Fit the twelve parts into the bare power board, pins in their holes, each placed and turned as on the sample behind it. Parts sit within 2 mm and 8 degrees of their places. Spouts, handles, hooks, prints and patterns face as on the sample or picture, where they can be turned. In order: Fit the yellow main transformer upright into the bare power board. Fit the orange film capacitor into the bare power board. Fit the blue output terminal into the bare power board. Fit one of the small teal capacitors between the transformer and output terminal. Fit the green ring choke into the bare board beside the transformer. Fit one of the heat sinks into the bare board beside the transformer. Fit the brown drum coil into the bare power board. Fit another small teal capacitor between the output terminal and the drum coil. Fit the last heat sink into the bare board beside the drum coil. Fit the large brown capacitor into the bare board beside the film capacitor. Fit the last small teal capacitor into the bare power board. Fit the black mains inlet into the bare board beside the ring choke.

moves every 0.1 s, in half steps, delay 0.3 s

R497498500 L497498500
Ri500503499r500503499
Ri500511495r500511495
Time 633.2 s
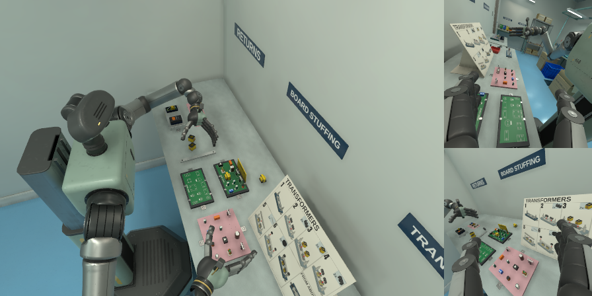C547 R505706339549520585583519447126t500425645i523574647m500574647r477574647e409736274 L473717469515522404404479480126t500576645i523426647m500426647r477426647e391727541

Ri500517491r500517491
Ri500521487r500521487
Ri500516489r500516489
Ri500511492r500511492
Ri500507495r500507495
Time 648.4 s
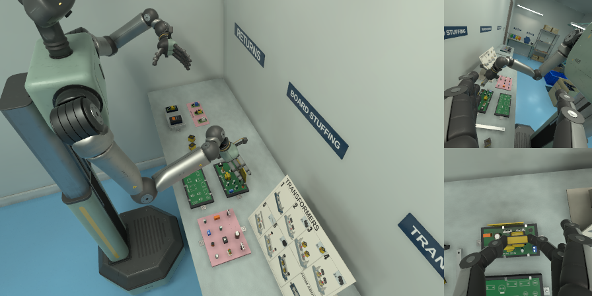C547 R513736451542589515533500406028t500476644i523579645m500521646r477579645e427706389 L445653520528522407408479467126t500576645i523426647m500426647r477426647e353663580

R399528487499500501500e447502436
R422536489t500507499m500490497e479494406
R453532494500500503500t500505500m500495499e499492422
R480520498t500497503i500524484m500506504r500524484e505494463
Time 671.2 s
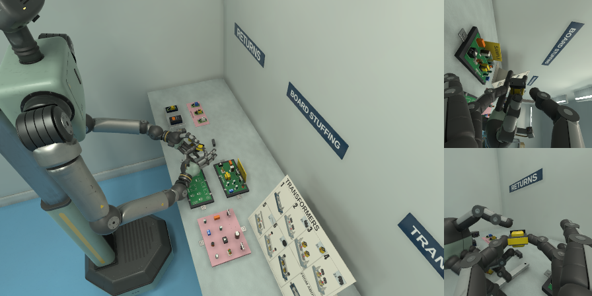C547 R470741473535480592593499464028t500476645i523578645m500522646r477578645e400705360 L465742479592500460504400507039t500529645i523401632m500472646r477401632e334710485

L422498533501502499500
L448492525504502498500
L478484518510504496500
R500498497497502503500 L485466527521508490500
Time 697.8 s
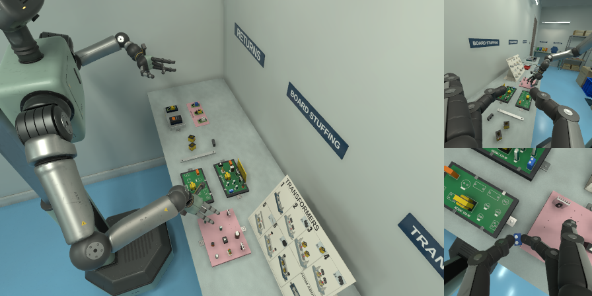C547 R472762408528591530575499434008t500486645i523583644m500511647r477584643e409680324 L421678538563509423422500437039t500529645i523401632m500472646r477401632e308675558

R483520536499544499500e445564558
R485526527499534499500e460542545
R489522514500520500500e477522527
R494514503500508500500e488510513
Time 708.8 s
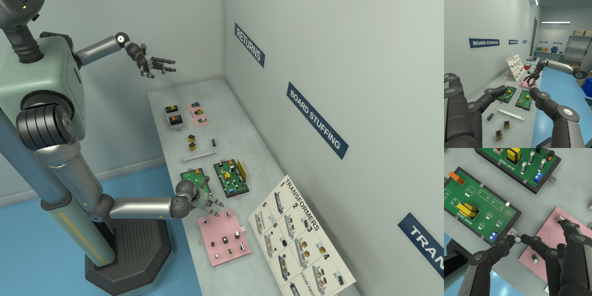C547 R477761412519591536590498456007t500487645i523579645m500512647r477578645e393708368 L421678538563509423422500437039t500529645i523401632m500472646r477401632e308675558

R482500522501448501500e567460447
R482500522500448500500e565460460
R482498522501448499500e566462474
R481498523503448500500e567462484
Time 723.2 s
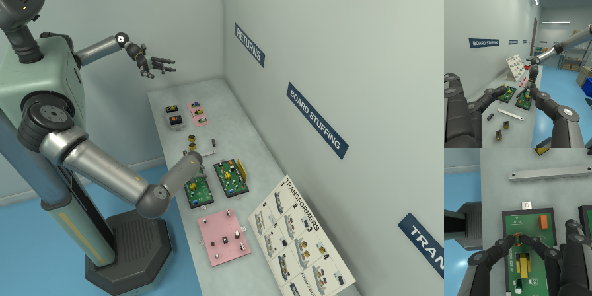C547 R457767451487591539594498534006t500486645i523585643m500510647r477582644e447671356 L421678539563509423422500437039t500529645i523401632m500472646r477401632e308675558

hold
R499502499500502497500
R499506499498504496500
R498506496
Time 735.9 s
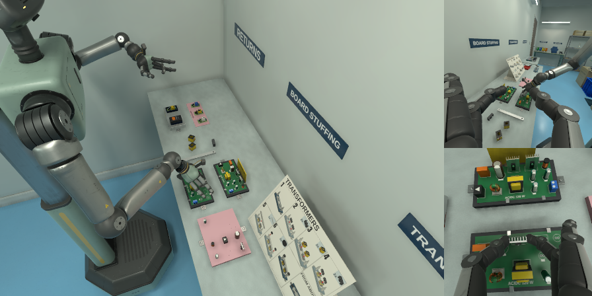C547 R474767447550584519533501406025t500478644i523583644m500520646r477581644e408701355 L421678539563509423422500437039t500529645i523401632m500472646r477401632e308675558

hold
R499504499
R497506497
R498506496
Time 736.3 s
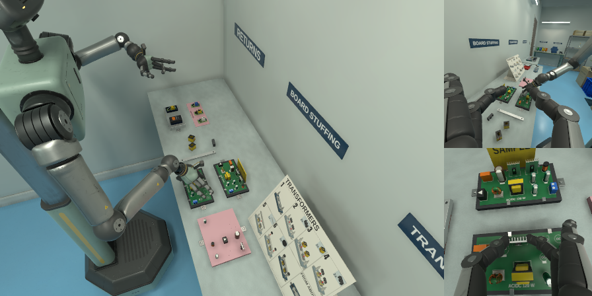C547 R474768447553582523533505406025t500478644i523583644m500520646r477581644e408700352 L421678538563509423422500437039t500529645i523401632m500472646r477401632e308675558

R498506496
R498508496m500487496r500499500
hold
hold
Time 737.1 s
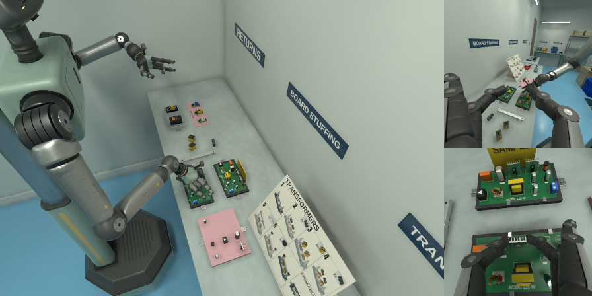C547 R474768447554581523533505406025t500477645i523583644m500520646r477579645e408700352 L421678539563509423422500437039t500529645i523401632m500472646r477401632e308675558

R498496496496500502500
R497496497493500502500
R499498499492500503500
R499498499492500503500
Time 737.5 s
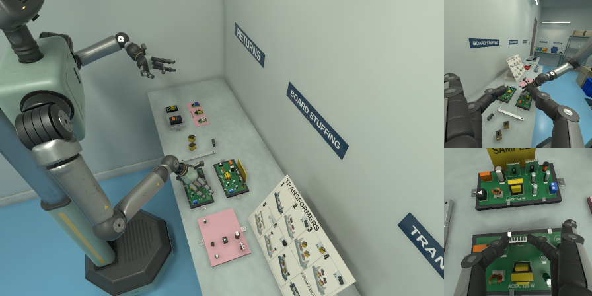C547 R474767446553582522533504406025t500477645i523583644m500520647r477578645e408700352 L421678539563509423422500437039t500529645i523401632m500472646r477401632e308675558

R499498499494500503500
R500500497
R500504497
R499504499
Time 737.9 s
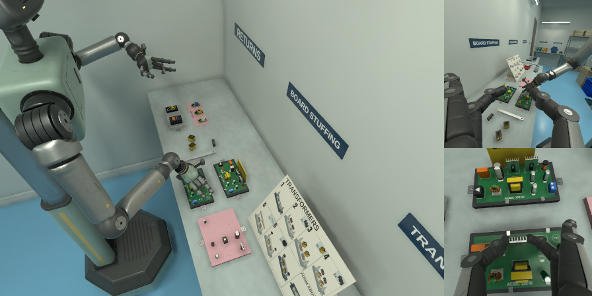C547 R474767446551584517533499406025t500477645i523583644m500520647r477578645e409700354 L421678539563509423422500437039t500529645i523401632m500472646r477401632e308675558

R499506499
hold
R497508497
hold
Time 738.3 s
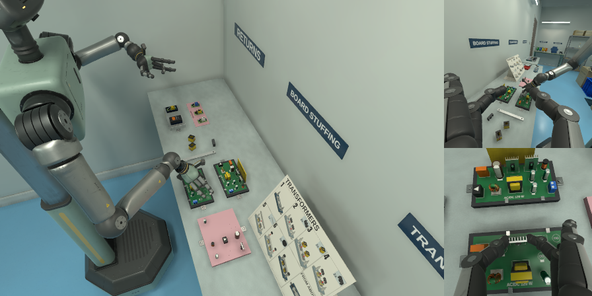C547 R474768446551584517533499406025t500478644i523583644m500520647r477578645e409701355 L421678538563509423422500437039t500529645i523401632m500472646r477401632e308675558

R497508497
hold
hold
hold
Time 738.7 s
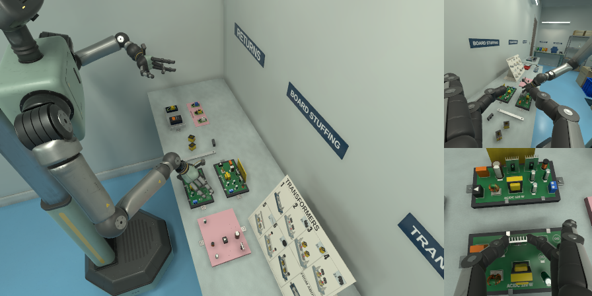C547 R474768447551584517533499406025t500478644i523583644m500520647r477578645e409701355 L421678539563509423422500437039t500529645i523401632m500472646r477401632e308675558

R496502496
R496498496
R497494497
R497494500500500497500
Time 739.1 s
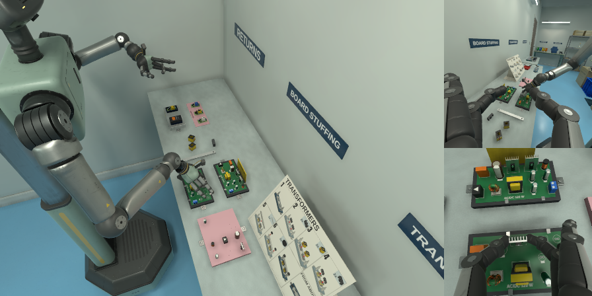C547 R474768446551584517533499406025t500478644i523583644m500520647r477578645e409701355 L421678539563509423422500437039t500529645i523401632m500472646r477401632e308675558

R497494500500502492500e527488495
R497498500500502492500
R500500497501502496500
R497502497
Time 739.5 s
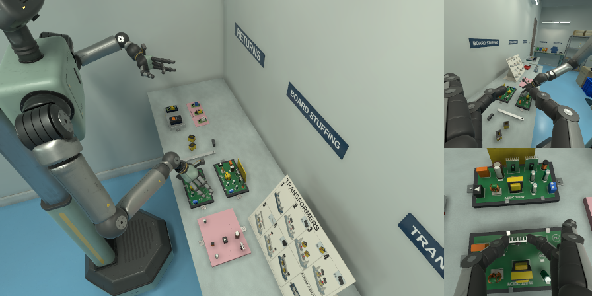C547 R474767447552584517533498406025t500478644i523583644m500521647r477578645e409700355 L421678539563509423422500437039t500529645i523401632m500472646r477401632e308675558

R497504497
R499506499
R499504499
R499504499
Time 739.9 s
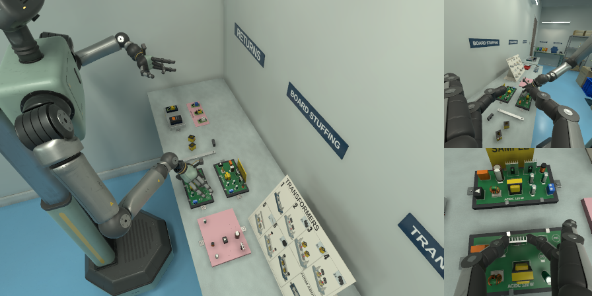C547 R474768447555582516532497405025t500478644i523583644m500521647r477578645e412699354 L421678539563509423422500437039t500529645i523401632m500472646r477401632e308675558

hold
R498502496
Rm500486496
hold
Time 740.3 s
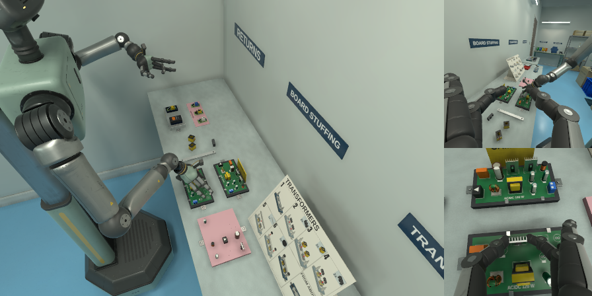C547 R474769447555582516532498405025t500478644i523583644m500521647r477578645e412699354 L421678539563509423422500437039t500529645i523401632m500472646r477401632e308675558

R499500499
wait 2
Rt500505499i500504498m500491497
Rt500501500i500501499m500498500
Rt500499500i500499500m500501500
Ri500499501
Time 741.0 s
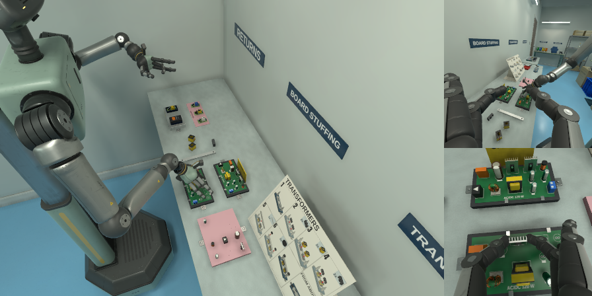C547 R474769447555582516532498405025t500478644i523583644m500520647r477578645e412699354 L421678539563509423422500437039t500529645i523401632m500472646r477401632e308675558

Rt500499500m500501500
Rt500499500
Rt500496500i500504498m500505500r500506497
Rt500495500
Rt500497500i500507496r500509495
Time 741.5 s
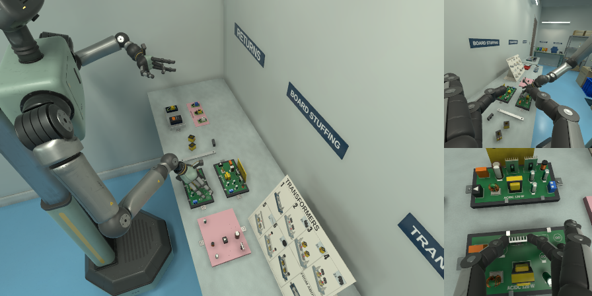C547 R474769447555582516532497405029t500476645i523584643m500523647r477578645e412699354 L421678539563509423422500437039t500529645i523401632m500472646r477401632e308675558

Ri500510493m500501499r500513492
Ri500507495r500513491
Ri500510492r500513491
Ri500506495r500509493
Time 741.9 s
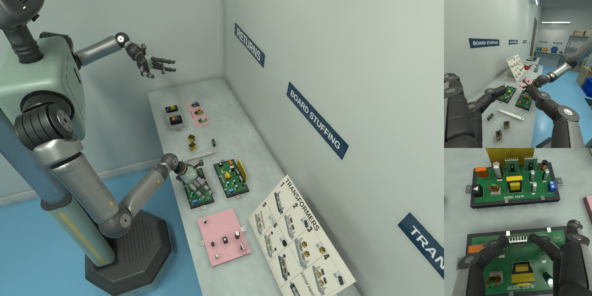C547 R474769447555582516532498405037t500472645i523590639m500527647r477587640e412699354 L421678539563509423422500437039t500529645i523401632m500472646r477401632e308675558

Ri500507494r500506495
hold
R499496499i500503497r500504496
R499488499r500504496
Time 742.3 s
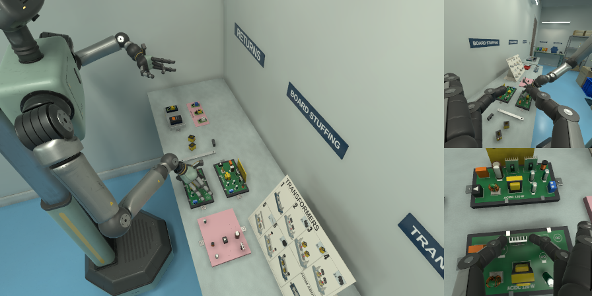C547 R474769447555582516532498405036t500472645i523599632m500527646r477599632e412699354 L421678539563509423422500437039t500529645i523401632m500472646r477401632e308675558

R500478494
R500462492
R502452480500504500500
R507464452500510500500e491490466
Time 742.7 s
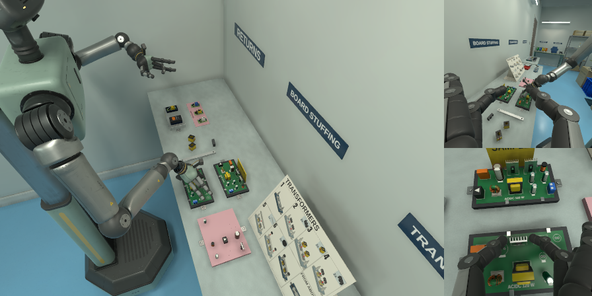C547 R474767446555582516532497405036t500472645i523602629m500527646r477599633e412699354 L421678539563509423422500437039t500529645i523401632m500472646r477401632e308675558

R512480426501514501500e480486454
R516492405500516503500r500504496
R517496395500520503500
R516498393501520501500e447494458
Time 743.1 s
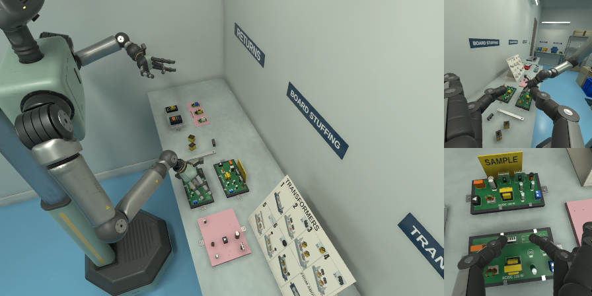C547 R475760440555582514527498404036t500472645i523602629m500527646r477598633e411698349 L421678539563509423422500437039t500529645i523401632m500472646r477401632e308675558

R517498389501520501500e441494463
R517498392499520501500r500504496e440496473
R517498392500522500500e436502486
R518500391501522501500e439504492
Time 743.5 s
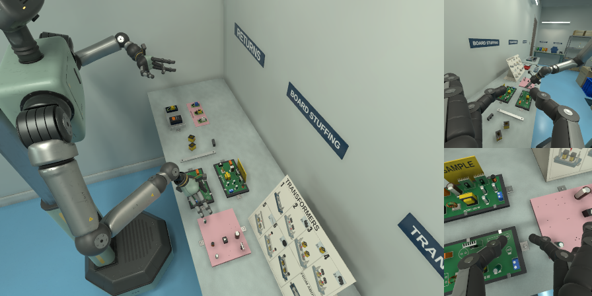C547 R479759414555583506512499401036t500472645i523602629m500527646r477598633e397695336 L421678538563509423422500437039t500529645i523401632m500472646r477401632e308675558

R517502392500520503500e442510503
R520508389499520501500r500504496e449510510
R517520398500520500500e468504505
R516530413500518500500e487498499
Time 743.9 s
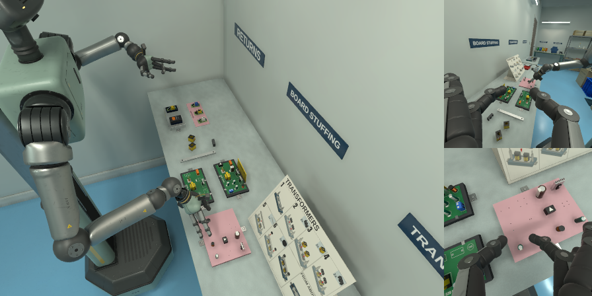C547 R484760391554584497496500400036t500472645i523602629m500527646r477598633e383696335 L421678538563509423422500437039t500529645i523401632m500472646r477401632e308675558

R510534435501512501500e497498497
R506524462500508500500r500504496
R501512484
R500504497
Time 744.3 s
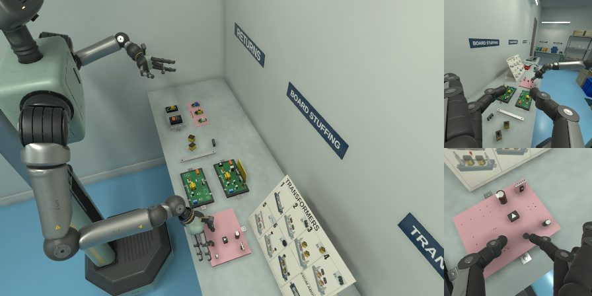C547 R487765373552585492484500401036t500472645i523602629m500527646r477598633e379697336 L421678538563509423422500437039t500529645i523401632m500472646r477401632e308675558

hold
hold
Rr500504496
R499500499t500502500m500498500r500505495
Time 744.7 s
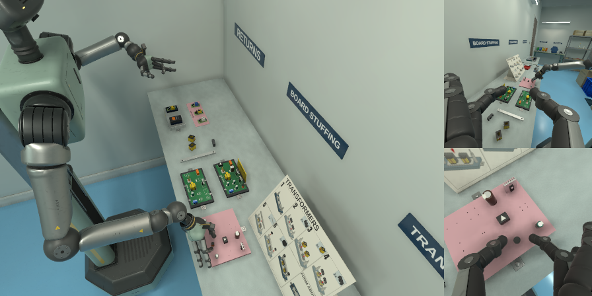C547 R487768370552585490482500402036t500472645i523602629m500527646r477597634e379696335 L421678538563509423422500437039t500529645i523401632m500472646r477401632e308675558

R499504501t500505500m500495500
R497510503
R497514503t500505500m500495500
R499516499t500501500m500499500
R499514499t500504499i500498502m500494498r500504497
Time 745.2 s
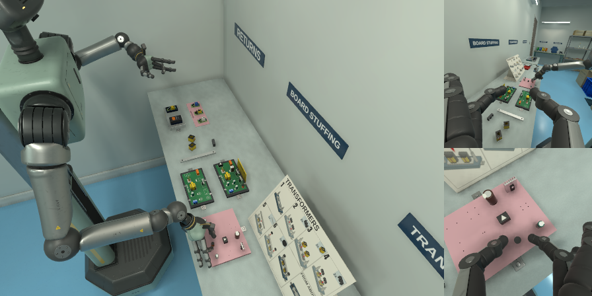C547 R487769370552585490482500402030t500476645i523602629m500523646r477598633e379696335 L421678538563509423422500437039t500529645i523401632m500472646r477401632e308675558

R499510499t500501500i500501500m500499500r500505496
Rt500501500i500501500m500498500
Rt500499500m500502501
Rt500501500m500499500
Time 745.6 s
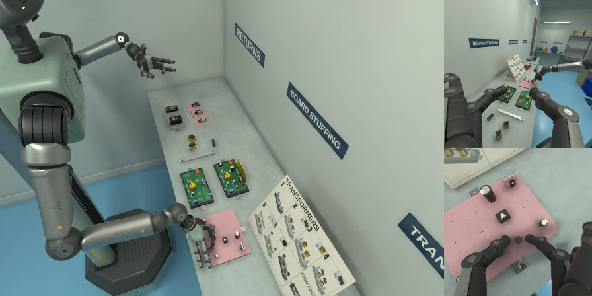C547 R487772371552585490482500402022t500479644i523602630m500519646r477600631e380697336 L421678538563509423422500437039t500529645i523401632m500472646r477401632e308675558

Rt500504499i500499501m500494498r500499500
R499500499t500501500i500500499m500499500r500501499
Rt500504501i500500499m500497501
Rt500503501i500501499
Rt500504501m500496501
Rt500505500m500495500
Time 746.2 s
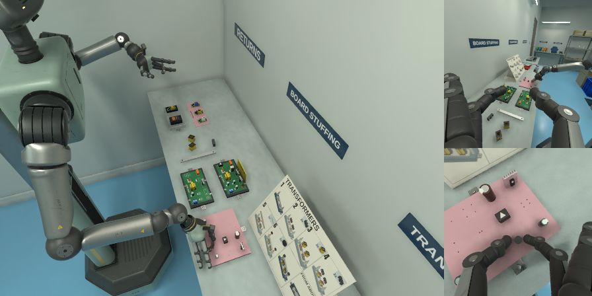C547 R487772371552585490482500402019t500480644i523602630m500517646r477599632e380697336 L421678538563509423422500437039t500529645i523401632m500472646r477401632e308675558

Rt500505500m500495500
Rt500503500m500497500
Rt500503499i500498501m500494498
Rt500506497i500494505m500489495r500499501
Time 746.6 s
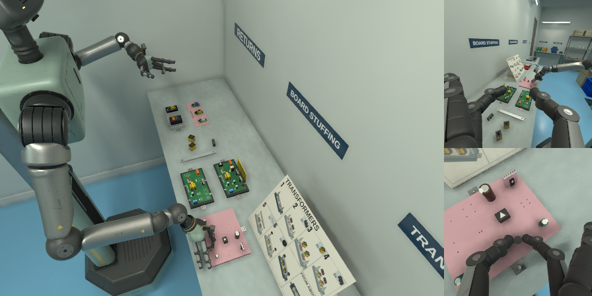C547 R487772371552585490482500402012t500484645i523603628m500514647r477601631e380697336 L421678538563509423422500437039t500529645i523401632m500472646r477401632e308675558

Rt500509496i500494505m500486493r500495504
Rt500508496i500494505r500493506
Rt500509496i500494505m500486494r500493506
Ri500493505r500494505
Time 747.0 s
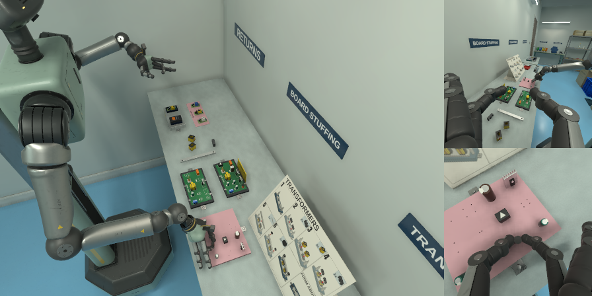C547 R487772371552585490482500402010t500485645i523601630m500513647r477600631e380697336 L421678538563509423422500437039t500529645i523401632m500472646r477401632e308675558

Rt500509497i500493504
Ri500493504r500497502
R499498499i500493504r500498501
R499492499i500493504r500498501
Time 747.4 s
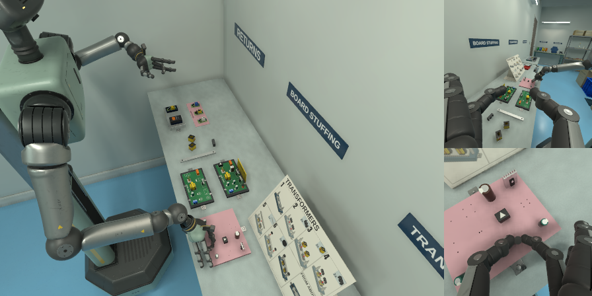C547 R487772371552585490482500402009t500486645i523592637m500512646r477592638e380697336 L421678538563509423422500437039t500529645i523401632m500472646r477401632e308675558

R499486499i500493504r500497502
R497476500i500494503r500496502
R496468502
R494466506e496498496
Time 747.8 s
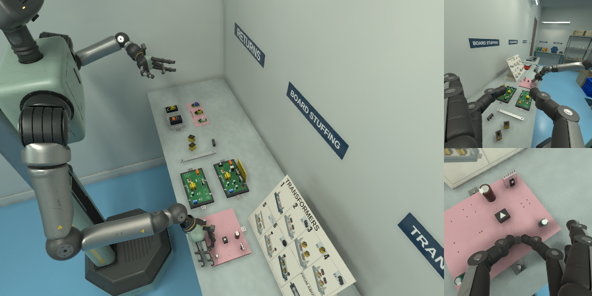C547 R487772371552585490482500402009t500486645i523585641m500512646r477589640e380697336 L421678538563509423422500437039t500529645i523401632m500472646r477401632e308675558

R489470512i500498501r500497502e496498496
R486478517r500496502e494498497
R484488520e496498499
R485496516e497498497
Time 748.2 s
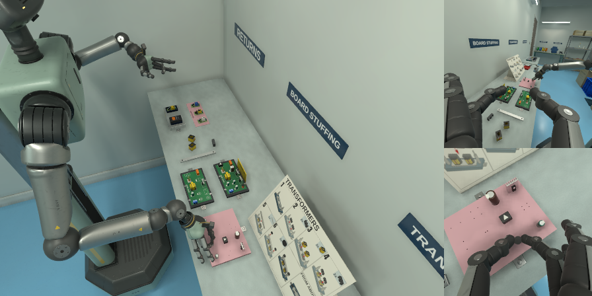C547 R486765372552585490482500402009t500486645i523579644m500512646r477584642e378696335 L421678538563509423422500437039t500529645i523401632m500472646r477401632e308675558

R489500509e500498497
R496498504r500498500
hold
hold
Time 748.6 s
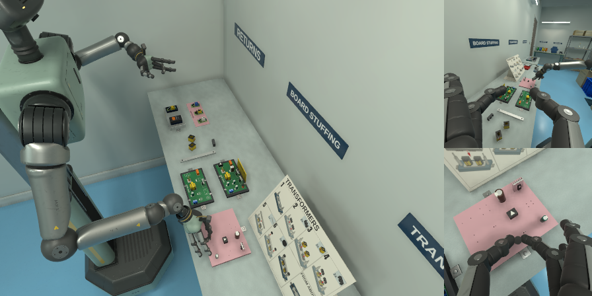C547 R483763375552585490482500402009t500486645i523578645m500512646r477580644e377696335 L421678538563509423422500437039t500529645i523401632m500472646r477401632e308675558

R497500509
R496500518
R497500544
R496500571e541506509
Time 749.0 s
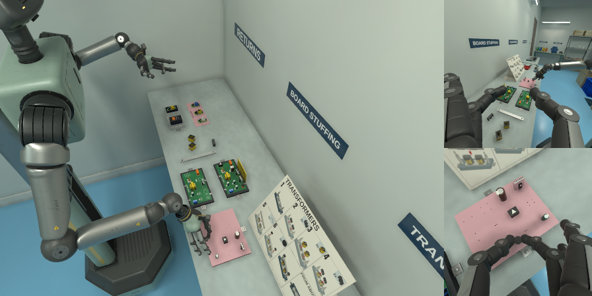C547 R483763376552585490482500402009t500486645i523578645m500512646r477578644e378696335 L421678538563509423422500437039t500529645i523401632m500472646r477401632e308675558

R495498589e560506513
R494498596e570506519
R493500598e574506529
R493500601499500501500e579506539
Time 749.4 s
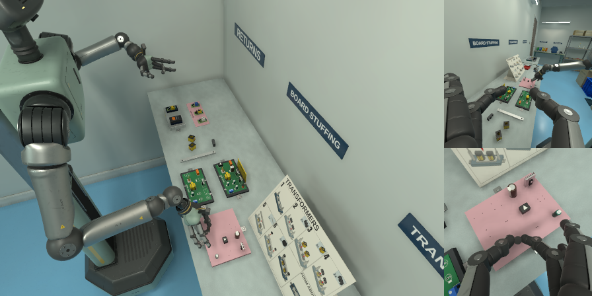C547 R483763388552585490482500402009t500486645i523578645m500512646r477578644e386697337 L421678538563509423422500437039t500529645i523401632m500472646r477401632e308675558

R491504599
R491508596
R492516586
R495522569
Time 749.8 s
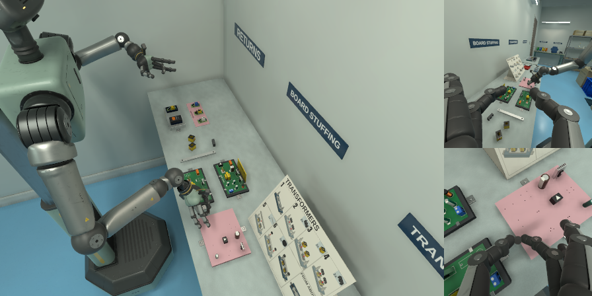C547 R482763410552585489482498402009t500486645i523578645m500512646r477578644e403698345 L421678538563509423422500437039t500529645i523401632m500472646r477401632e308675558

R494522541
R495514514
hold
R499500499
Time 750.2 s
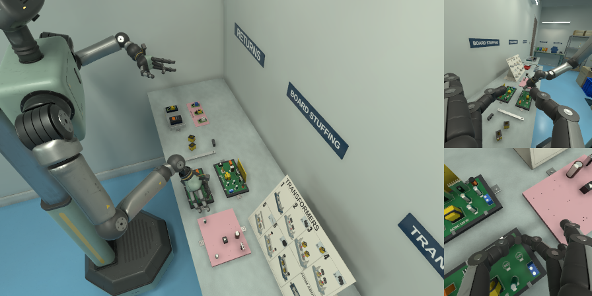C547 R480767427552585489482498402009t500486645i523578645m500512646r477578644e411700356 L421678539563509423422500437039t500529645i523401632m500472646r477401632e308675558

hold
hold
hold
R500504497
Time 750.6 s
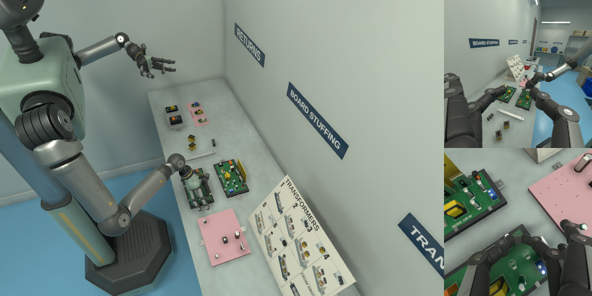C547 R480768428552585489482498402009t500486645i523578645m500512646r477578644e410701356 L421678538563509423422500437039t500529645i523401632m500472646r477401632e308675558

R500508497500500503500
R500506497
R499504499
R499504499
